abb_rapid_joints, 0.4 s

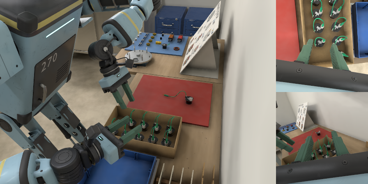R joints 24 55 -18 118 135 -27 98, 460 -191 180, 50 86 0, 86 -50 0, 43. L joints 122 8 -111 124 58 -75 108, 385 -29 123, 45 -14 -88, -28 -96 1, 41. Torso joints 441. Base. Camera 644 -654 667, -26 76 -60, 95 30 -4
T_ROB_R: MoveAbsJ [23.6,55.2,-18.0,118.3,135.0,-27.0,97.6], vmax, fine, tool0;
T_ROB_R: g_MoveTo 43.3;
T_ROB_L: MoveAbsJ [122.1,8.0,-111.1,124.2,57.6,-74.9,108.3], vmax, fine, tool0;
T_ROB_L: g_MoveTo 40.9;
Set_torso [441.1];
Set_base [0.0,0.0,0.0];

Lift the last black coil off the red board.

T_ROB_R: MoveAbsJ [23.5,55.0,-18.0,118.2,135.0,-27.1,97.4], vmax, fine, tool0;
T_ROB_L: MoveAbsJ [123.0,22.5,-112.1,112.7,74.2,-65.4,82.2], vmax, fine, tool0;
Set_torso [442.1];
Set_base [0.0,-0.1,0.0];
